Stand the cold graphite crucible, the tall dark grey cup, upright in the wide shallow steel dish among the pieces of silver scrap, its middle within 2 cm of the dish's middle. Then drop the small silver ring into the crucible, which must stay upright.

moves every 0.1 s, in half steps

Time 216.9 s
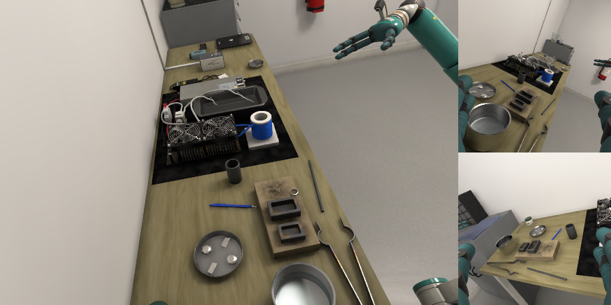C542 R578588441420513441449536578126t500425646i512574647m488574647e668625434 L548593278455507589584471545126t500575645i512426647m488426647e611643190

Rt500501500i500499500m500499500
R491504494502502499500t500509500i500491500m500491500
R476512488503504498500t500512500i500488500m500488500
R459522478506506495500t500511499i500489499m500489499
R443530470511508494500t500508499i500490499m500490499
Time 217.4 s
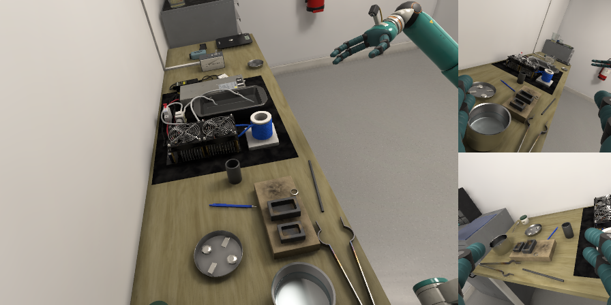C542 R573590438419516443451535580108t500437646i512562647m488562647e667626434 L548593278455507589584471545126t500575645i512426647m488426647e611643190

R430536463512510493500t500506500i500489500m500489500
R422540459512512493500t500506500i500495500m500495500
R419544458514512492500t500506500i500495500m500495500
R420544457514512492500t500501500i500499500m500499500
R419542455514514492500t500505501i500491500m500491500e484468522
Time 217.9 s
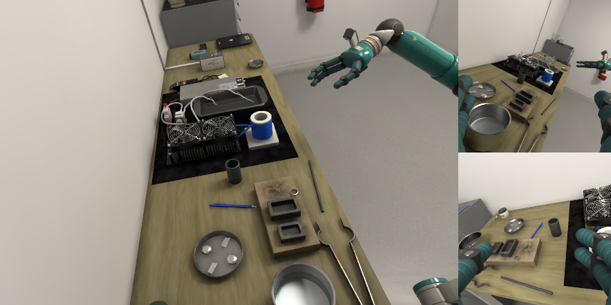C542 R550603426415529456463527589090t500445646i512552647m488552647e663625437 L548593278455507589584471545126t500575645i512426647m488426647e611643190

R418542457514514492500t500501500i500498500m500498500
R418544457514514492500t500504500i500496500m500496500
R418544457514514492500t500501499i500502500m500502500
R418544457514514492500i500502500m500502500
R416544458514512492500
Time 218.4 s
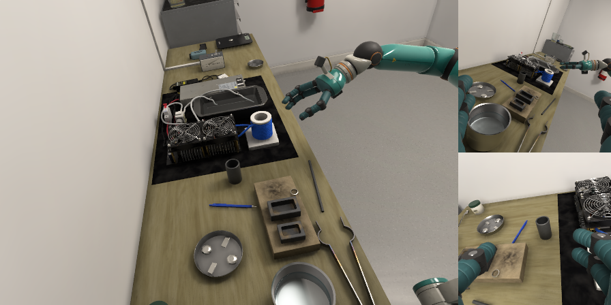C542 R529615415414541470475517595084t500448645i512549647m488549647e652612446 L548593278455507589584471545126t500575645i512426647m488426647e611643190

R416546458513514490500
R417548459513514490500
R421550464514514492500
R423554467514514492500
R434556475512512493500
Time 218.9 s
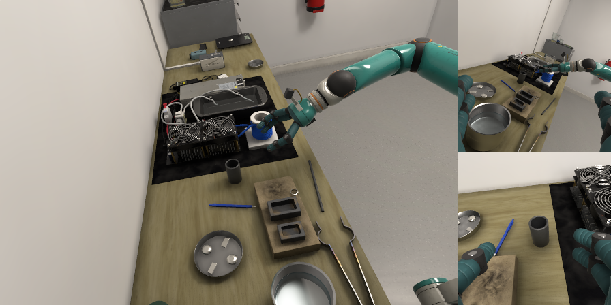C542 R508629405415551485487507599085t500448645i512550647m488550647e625602450 L548593278455507589584471545126t500575645i512426647m488426647e611643190

R446552481511512494500
R459548488509510496500e438494491
R471540494508508497500e457502492
R484530499505504496500e476506495
hold
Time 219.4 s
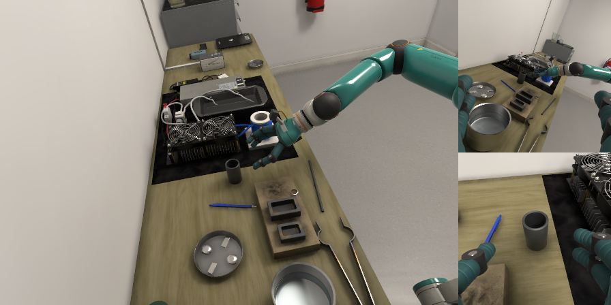C542 R499640403416554494493500600085t500448645i512550647m488550647e610601448 L548593278455507589584471545126t500575645i512426647m488426647e611643190

hold
R497502500t500502500i500499500m500499500
R484512499t500510500i500491500m500491500
R470524500t500503500i500498500m500498500
R456534501t500506500i500496500m500496500
